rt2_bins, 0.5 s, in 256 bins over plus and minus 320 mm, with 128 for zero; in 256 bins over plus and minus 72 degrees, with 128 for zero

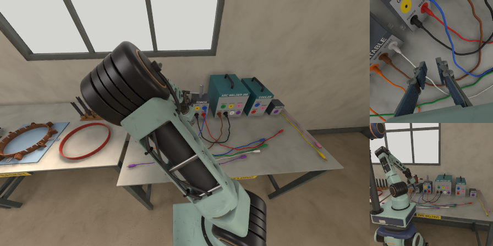R 543 63 920, 35 -23 -91, -55 -83 0, 26. Base. Head -4 46. Camera 0 130 1481, 69 -5 -72, -7 -100 0

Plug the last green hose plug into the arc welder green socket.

0 114 74 122 128 128 107 206 128 128 128 128 128
